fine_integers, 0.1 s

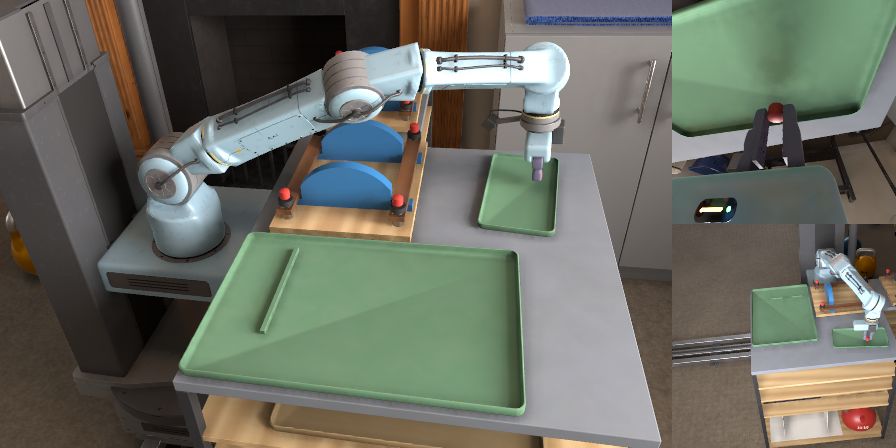R 756 97 35, 7 -1 -100, 9 100 -1, 17. Base. Camera 638 -971 654, -21 79 -58, 98 21 -6
75569,9670,3516,1437,30668,-129,1673,0,0,0

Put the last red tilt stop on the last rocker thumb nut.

73460,10096,5831,1427,30675,-140,0,2,-5,0
